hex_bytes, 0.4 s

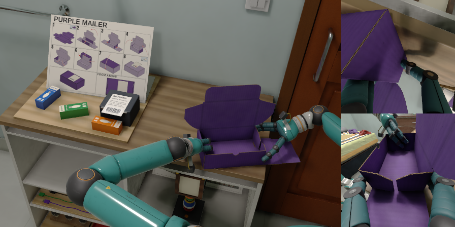R 340 953 983, -89 40 -21, -23 1 97, 126, tips 0 -77 145, 12 67 149, -12 65 147. L 138 961 972, 41 60 69, -90 37 21, 18, tips 0 13 145, 12 -25 146, -12 -18 147. Base. Camera 995, 2 64 76, 100 -4 0

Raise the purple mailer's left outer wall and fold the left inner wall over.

8008008008008008001E180080080080080080080080080083481D831800800800FFD8007A87D88008527EC80082D7EF800800800
